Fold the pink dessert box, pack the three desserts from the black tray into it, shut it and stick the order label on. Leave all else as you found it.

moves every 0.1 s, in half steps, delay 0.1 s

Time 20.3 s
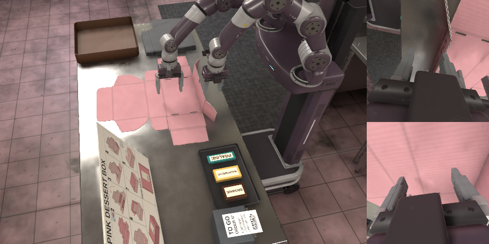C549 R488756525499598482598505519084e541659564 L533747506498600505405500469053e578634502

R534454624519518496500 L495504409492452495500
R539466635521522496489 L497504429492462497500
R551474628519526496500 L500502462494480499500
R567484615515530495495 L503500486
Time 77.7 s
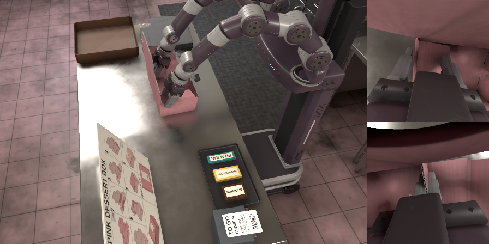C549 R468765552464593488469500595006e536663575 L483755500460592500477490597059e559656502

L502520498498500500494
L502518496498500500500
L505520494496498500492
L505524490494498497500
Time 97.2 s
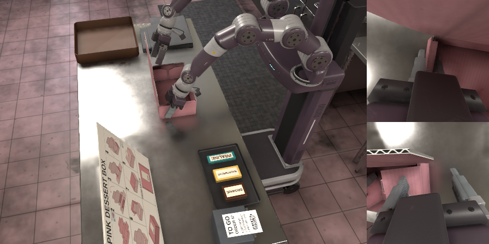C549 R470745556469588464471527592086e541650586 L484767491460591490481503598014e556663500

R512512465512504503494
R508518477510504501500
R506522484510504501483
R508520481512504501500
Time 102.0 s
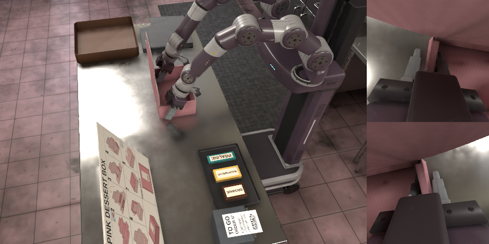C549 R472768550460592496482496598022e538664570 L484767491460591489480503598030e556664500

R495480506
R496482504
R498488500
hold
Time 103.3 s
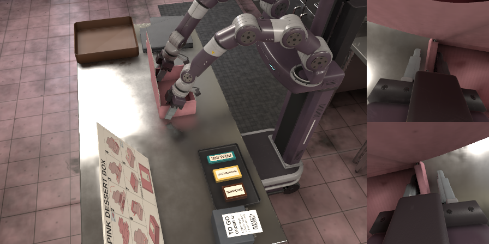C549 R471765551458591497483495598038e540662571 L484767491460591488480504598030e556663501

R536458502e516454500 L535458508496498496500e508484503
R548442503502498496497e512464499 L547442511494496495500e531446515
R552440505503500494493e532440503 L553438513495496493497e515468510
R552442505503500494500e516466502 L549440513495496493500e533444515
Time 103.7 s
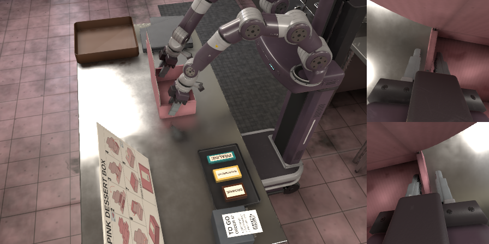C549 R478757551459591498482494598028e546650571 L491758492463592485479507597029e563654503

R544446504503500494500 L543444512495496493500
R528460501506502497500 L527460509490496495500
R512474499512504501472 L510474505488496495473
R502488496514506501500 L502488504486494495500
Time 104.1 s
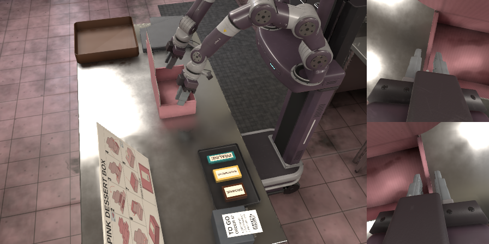C549 R485747552461592502483491598013e552644571 L497748495467592479476513596013e567646506

R500498496512506501500 L500500504488494497500
R500506498508504503500 L500508502492496499500
R502512500 L504512502
R504514500 L504514500
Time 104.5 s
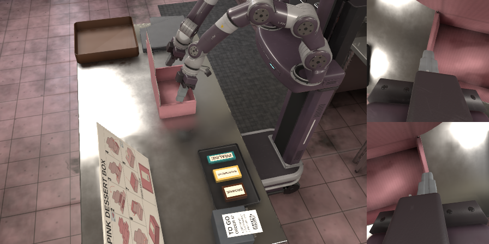C549 R485747552460591510487484598000e552646569 L497749495470591472473520594000e566648509

R504514500 L502514500
R502514500 L502518498
R500518500 L502524498
R500522500 L502528498
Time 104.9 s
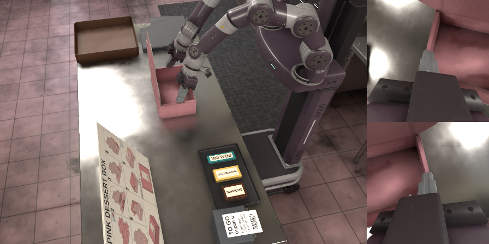C549 R485749552459591510487484598000e551647568 L497750495468591472473520594000e566649509

R500524500 L502532496
R500526500 L502532496
R500526502 L502532496
R500526502
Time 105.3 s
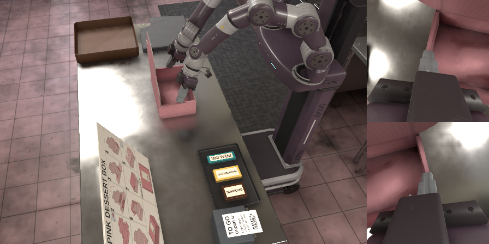C549 R485749551459591510487484598000e551647568 L497750496468590471473520594000e565650509

R500524502 L502530496
R500514502 L502522496
R500506502 L502512496
R500504502 L502510498
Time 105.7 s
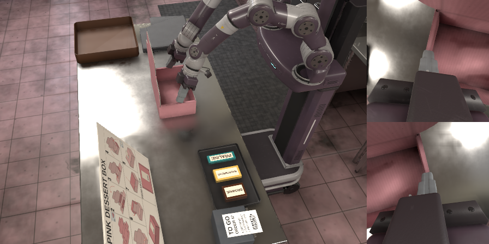C549 R485749551459591510487484598000e551647568 L497750495468590471473520594000e566650509

hold
R500502500 L502510498
hold
R502500502498498498512 L504506496502502498513
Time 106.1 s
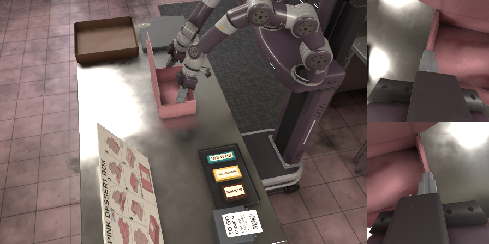C549 R485749552460591510487484598000e551647568 L497750495469591472473520594000e566649509

R507482511491496491500 L513488491512504497500
R514462523481492486520 L528472483523506494512
R509448551479492488500 L548464459521506494500
R502450581481494488506 L569478431513504493509
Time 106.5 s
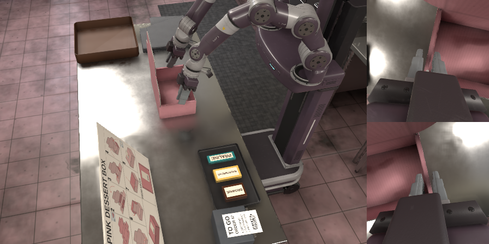C549 R486745555466594501482493598020e552639576 L500747492471594482477511597022e570642503

R496456596485494488500 L579492412509500493500
R490460596489496491504 L582500402507500491509
R490466583491496493500 L585502394505500490500
R494476562494498495500 L585500394503498490509
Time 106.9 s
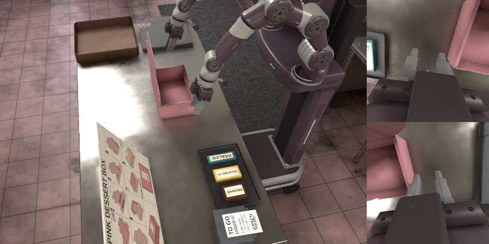C549 R484736574473596490479504598030e552635590 L517745474476596488478506597040e577636490

R499486534 L587500396503498490500
R501494512500500500500 L587500398503498490506
L576510401503498490500
L562520408503500492500
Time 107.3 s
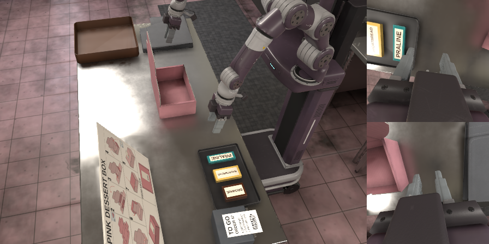C549 R483733580474596488478507597030e552634593 L535746452482598491478504597055e584635478

L536530425
L511534447
L501524472
R502498502 L501508492
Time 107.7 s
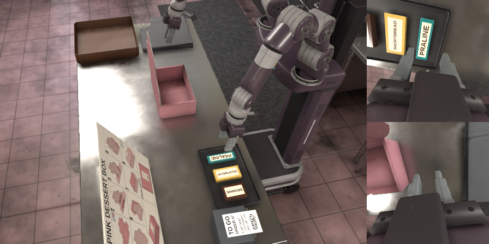C549 R483733580474596488478506597030e552634593 L541752438485599493478503597055e584640470

hold
hold
Re504512500 L500522496502500500500e495524493
L499548494504500502497
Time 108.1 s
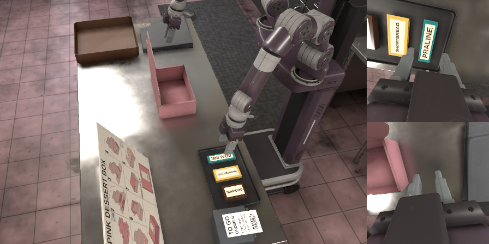C549 R483733580474596488478506597030e553635593 L541753438485599493478504597055e583642469

L499556494
L499550494502500502500
L502546498
L502536502500500500478
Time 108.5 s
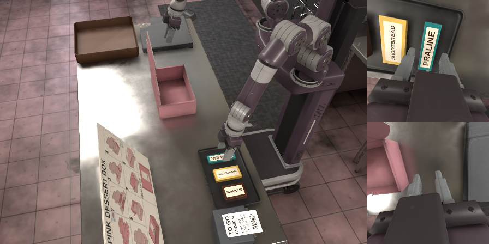C549 R483733580474596488478506597030e553635593 L541765436484599495478501597052e580651465

L502518502
hold
hold
hold
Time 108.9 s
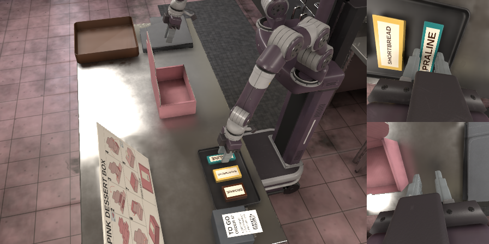C549 R483733581474596488478506597030e553635593 L540767436484599495478502598033e580652464

hold
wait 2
L502480502
L502446504
L497404512
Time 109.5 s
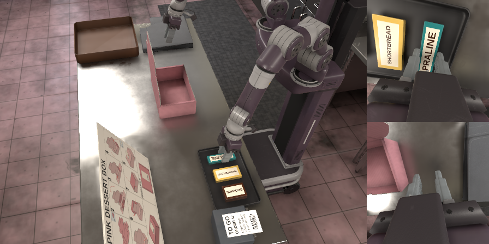C549 R483733580474596488478506597030e553635593 L540765436484599495478502597033e581648466

L491386527
L469408563
L444446599
L428476617
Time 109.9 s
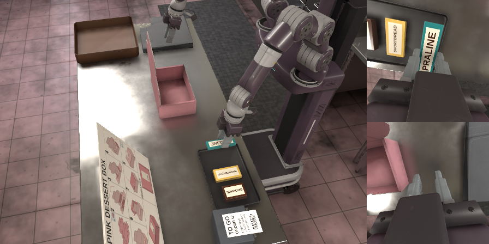C549 R483733580474596488478506597030e553635593 L536746445484599494478502597033e584637478

L425492627
L427500627
L427500627
L427500629502502502500
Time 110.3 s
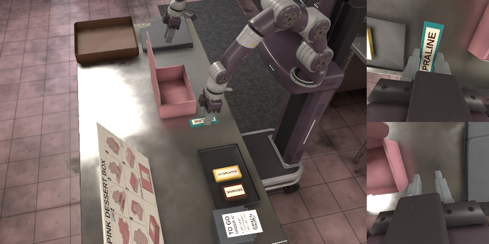C549 R483733580474596488478506597030e553635593 L519745471485599494478503597033e575639491

L427498629
L424498631
L424500631
L425500627
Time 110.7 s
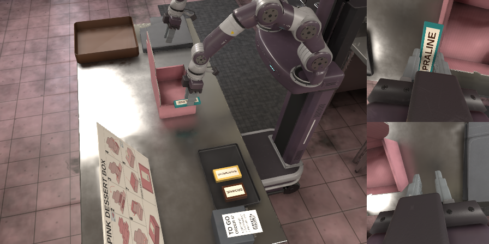C549 R483733580474596488478506597030e553635593 L503745498485599494478503598033e566646505

L432500616
L446498595
L461498570
L478498540
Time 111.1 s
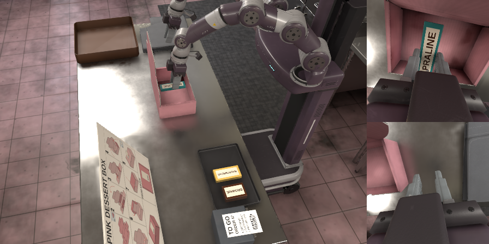C549 R483733581474596488478506597030e553635593 L490746518485599494478503598033e560653513

L495498514502502502500
hold
hold
hold
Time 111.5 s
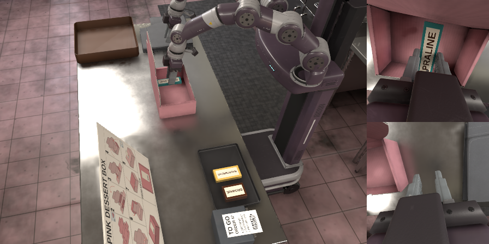C549 R483733581474596488478506597030e553635593 L487746523484599495479502598033e558656516

hold
L500498498
hold
hold
L502496498
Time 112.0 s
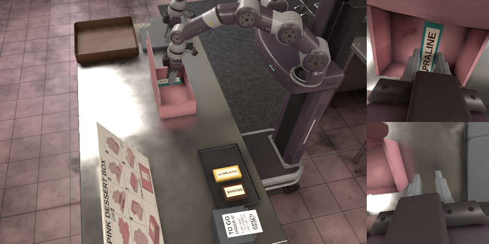C549 R483733581474596488478506597030e553635593 L487746523484599495479502598033e558656516

hold
hold
L504522498502500500500
L504548498
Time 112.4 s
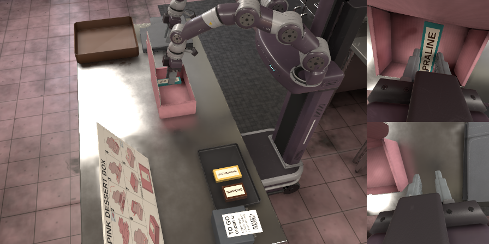C549 R483733581474596488478506597030e553635593 L487747523484599495479501598033e558657516

L504568498
L502574500502500502500
L504574500
L504562498
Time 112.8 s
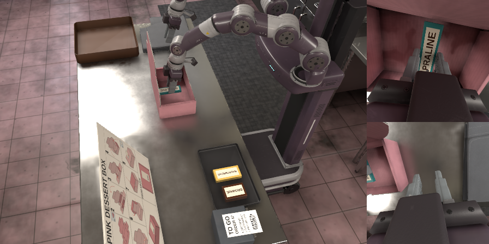C549 R483733581474596488478506597030e553635593 L487763523484599496479500598033e554666516

L504544498
L502530498500500500513
L502514500
hold
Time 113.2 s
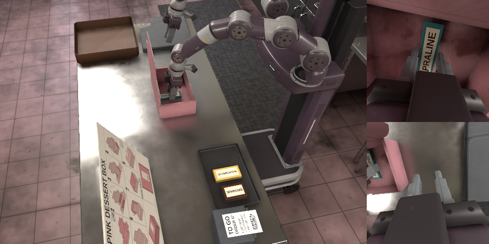C549 R483733581474596488478506597030e553635593 L488770523484599496479501598046e553671516

hold
L502498498
hold
hold
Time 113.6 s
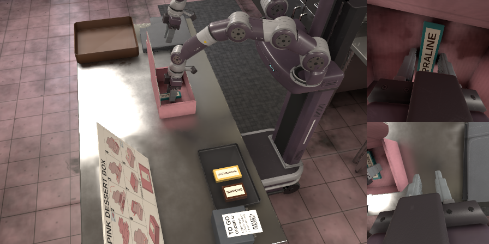C549 R483733581474596488478506597030e553635593 L487770523484599496479500598046e553671516

hold
L502470498
L502438498
L504406500
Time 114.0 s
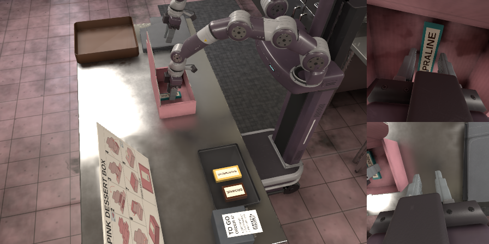C549 R483733581474596488478506597030e553635593 L487766523483599496479500598046e553670516

L509394493500500500503
L528414459
L548448420500500500503
L565476392
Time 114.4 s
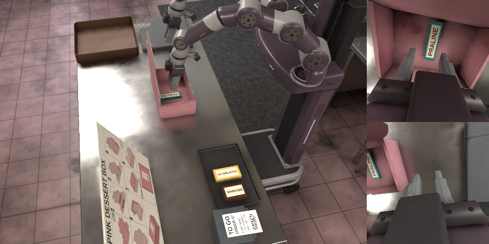C549 R483733581474596488478507597030e553635593 L491748517483598496479500598052e559656514

L572492381500498498503
L575500375
L575502377498498498503
L577502375
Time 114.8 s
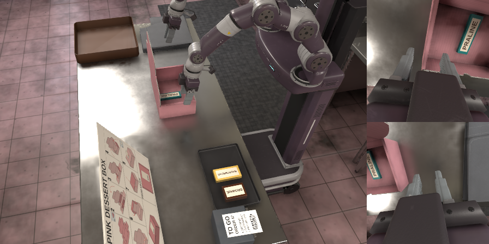C549 R483733580474596488478506597030e553635593 L507746490482598497478499598058e570643498

L575502377498500498504
L575502379
L575502379498498498503
L575502377
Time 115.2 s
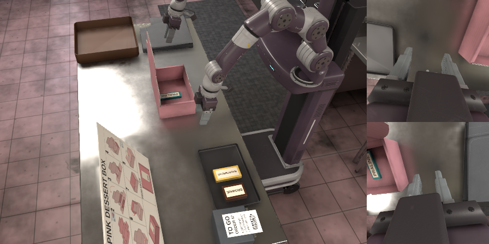C549 R483733580474596488478506597030e553635593 L522747464483598497478499598065e578639485

L575500377498500500503
L575500377498500500500
L575502377498498498503
L566510382
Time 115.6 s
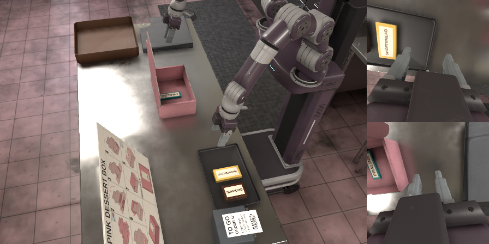C549 R483733580474596488478506597030e553635593 L538747439483598497477499597071e586640471

L555518391
L533532413
L512540441
L501528470
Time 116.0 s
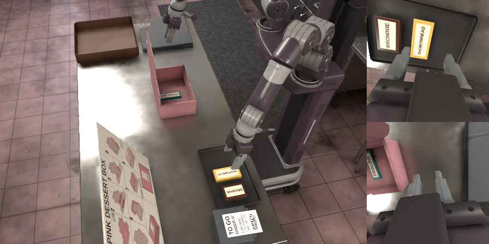C549 R483733580474596488478506597030e553635593 L545754420484599497477499597071e588647460

hold
hold
hold
hold
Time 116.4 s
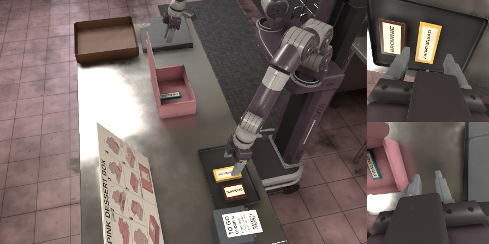C549 R483733580474596488478506597030e553635593 L545755419484599496477500597071e587648459

hold
L502500502
L502500504
hold
hold
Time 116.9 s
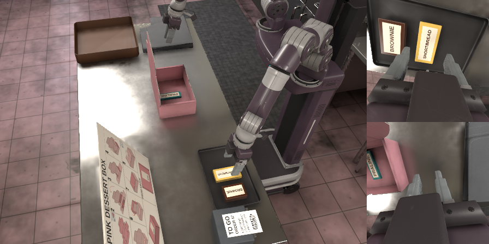C549 R483733580474596488478506597030e553635593 L545755419484599496477500597071e587648459

hold
L498518498500502502497
L497540494
L497548494
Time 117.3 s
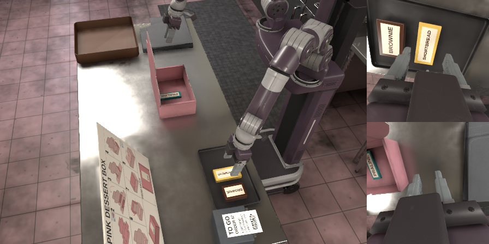C549 R483733580474596488478506597030e553635593 L545760419483599497478500598068e586651457

L498544498
L500538500
L502532502498500500478
L502518502
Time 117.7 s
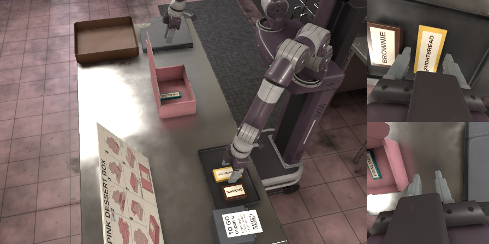C549 R483733580474596488478506597030e553635593 L544768418483599496478500598049e584657455

hold
hold
hold
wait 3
L504480502
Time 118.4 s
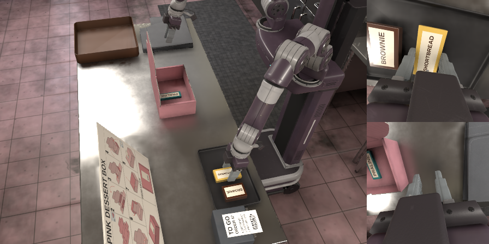C549 R483733580474596488478506597030e553635593 L544768418483598495478501598049e584657455

L504450504
L499412506
L496396520
L481406552
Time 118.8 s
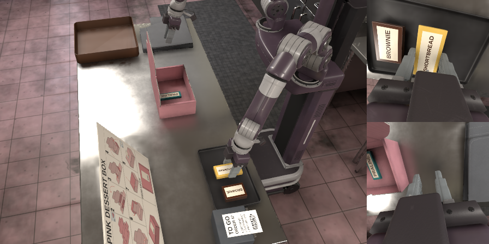C549 R483733580474596488478506597030e553635593 L544759418483598495478501598049e586651458

L463432585502500500500
L449464609
L444486621
L443498625
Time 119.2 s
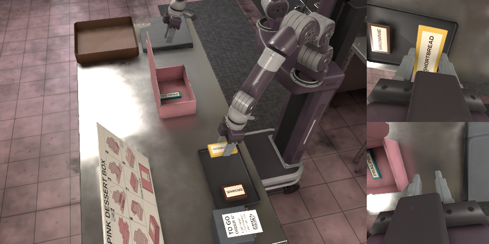C549 R483733580474596488478506597030e553635593 L537745433483598495478501597049e586640470

L441498627502502502500
L443498625
L443496627
L443496625
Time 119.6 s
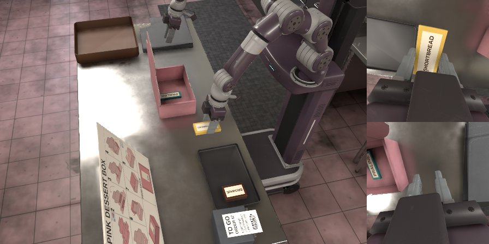C549 R483733580474596488478506597030e553635593 L522745462483598495478501598049e578639486

L441498627
L441498627
L441498627
L441498625502502502500
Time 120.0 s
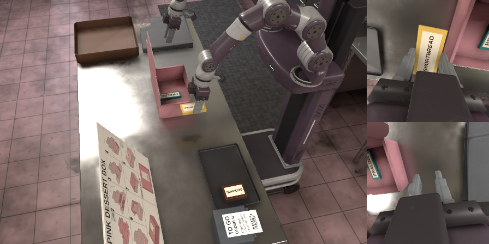C549 R483733580474596488478506597030e553635593 L509745488483598495478501598049e571642499

L441498627
L441498627
L441496625
L446496617
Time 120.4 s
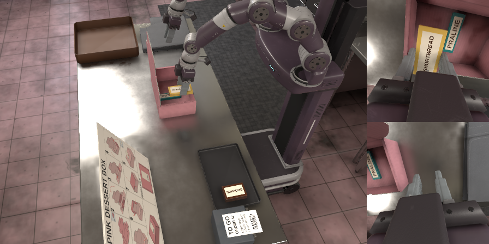C549 R483733581474596488478506597030e553635593 L496745514483598495479501598049e563650513

L449498609
L459498590
L469498569
L484496537
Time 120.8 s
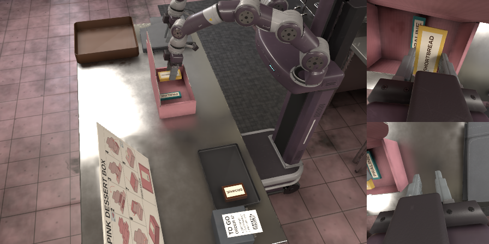C549 R483733581474596488478506597030e553635593 L486745533483598495479501598049e559658521

hold
L502496500
L504498498500500502500
hold
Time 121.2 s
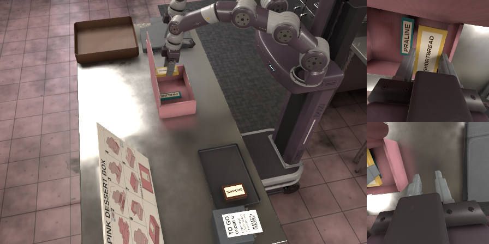C549 R483733581474596488478506597030e553635593 L484745538482598496479500598049e557661524

hold
hold
hold
L502498496
L505496494
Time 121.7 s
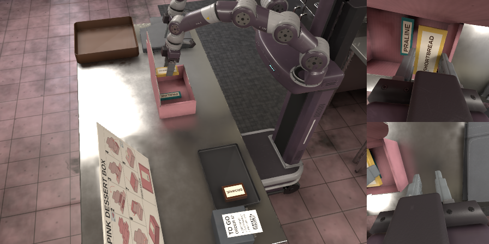C549 R483733581474596488478506597030e553635593 L484745538481598495479501598049e557661524

L504496496
hold
hold
L502522498502500498500
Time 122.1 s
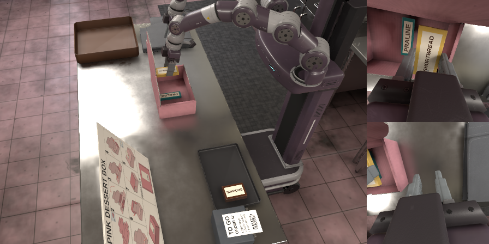C549 R483733581474596488478506597030e553635593 L484745538481598495479501598049e558661524

L500548498
L500570498502500498500
L502578500
L502574500
